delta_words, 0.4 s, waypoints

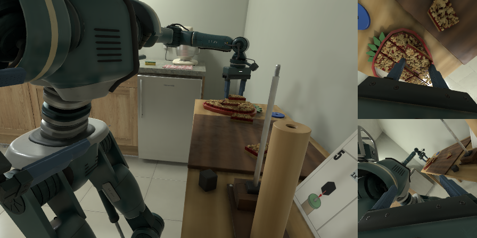R -153 93 257, 43 0 90, 72 60 -34, 110. L 250 231 972, 0 100 0, -94 0 -34, 61. Base. Camera 314, 2 34 94, 100 -5 0

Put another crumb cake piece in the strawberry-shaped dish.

R right 0 L right 46 down 9 away 108 ccw 1 close 4 B500500500
